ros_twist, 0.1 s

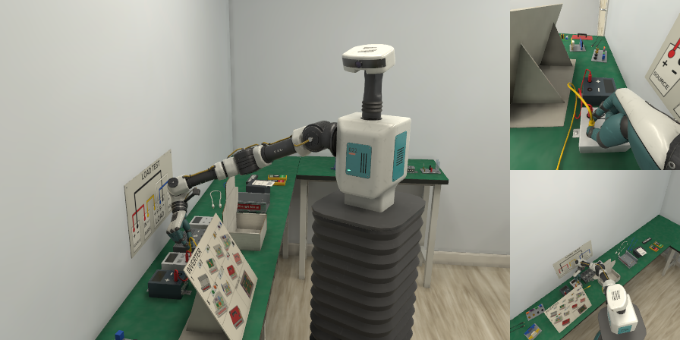R 280 -596 108, -8 51 -85, 99 17 1, 0, tips 14 36 124, 16 58 126, 7 45 63, -10 43 56, -22 42 50. Base. Camera 1411 640 920, -75 -60 -30, -62 78 -1

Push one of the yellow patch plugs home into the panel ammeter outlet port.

twist: {linear: {x: -0.003, y: 0.005, z: -0.006}, angular: {x: 0.04, y: -0.06, z: 0.00}}
gripper: {position: 0.000}
thumb: {thumb_x: 0.000, thumb_y: 0.000, thumb_z: 0.000}
index: {index_x: 0.000, index_y: 0.000, index_z: 0.000}
middle: {middle_x: 0.000, middle_y: 0.000, middle_z: 0.000}
ring: {ring_x: 0.000, ring_y: 0.000, ring_z: 0.000}
little: {little_x: 0.000, little_y: 0.000, little_z: 0.000}
cmd_vel: {linear: {x: 0.000, y: 0.000}, angular: {z: 0.00}}
